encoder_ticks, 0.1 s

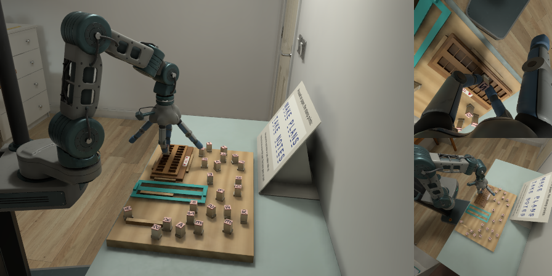R joints 36 -75 6 121 0 53 -37, 435 101 85, 0 0 -100, 23 97 0, 15, tips 0 -16 158, 120 0 142, 0 18 158, -119 0 143. Torso joints 541. Base. Camera 427 -978 635, 13 89 -43, 99 -12 3
2453,1195,2113,3427,2047,2655,1624,15,0,-16,158,120,0,142,0,18,158,-119,0,143,541,0,0,2048

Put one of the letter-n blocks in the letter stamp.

2453,1195,2126,3437,2047,2632,1625,0,0,-14,157,119,0,142,0,15,157,-119,0,142,541,0,0,2048
